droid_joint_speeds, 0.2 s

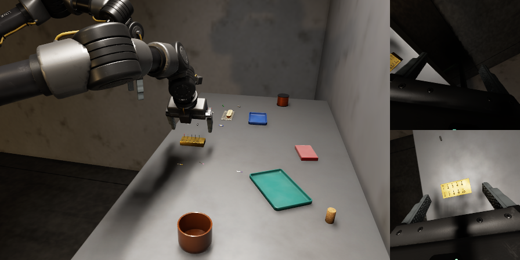R joints 104 16 -116 70 -42 16 -77, 716 -87 71, 31 39 -87, 78 -63 0, 110. L joints 118 10 -122 75 -72 34 153, 608 154 138, 0 0 -100, 0 100 0, 110. Torso joints 654. Camera 333 -880 472, 40 81 -42, 89 -45 -1

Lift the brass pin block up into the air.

[-0.15, 0.23, 0.10, 0.26, 0.31, -0.32, -0.04, 0.09, 0.00, -0.01, -0.01, -0.02, 0.00, 0.01, -0.01, 0.00, 0.000]
